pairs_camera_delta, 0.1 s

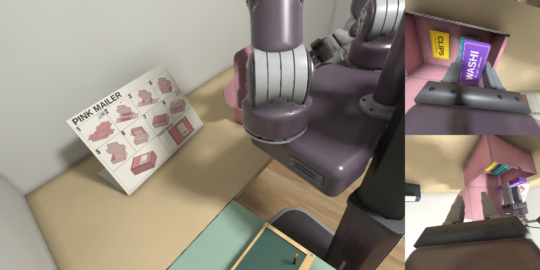R 392 -275 940, -67 48 57, -16 65 -74, 40. L 226 -131 897, 14 77 63, -68 53 -50, 49. Base. Camera 605, -15 -76 -64

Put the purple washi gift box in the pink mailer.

R: position x=+0 y=+0 z=+0 rotation rx=+0.0 ry=-0.1 rz=+0.0 | L: position x=+15 y=+33 z=+38 rotation rx=+0.5 ry=+0.3 rz=-0.6 grip=-4 | base forward=+0 left=+0 turn_left=+0.0
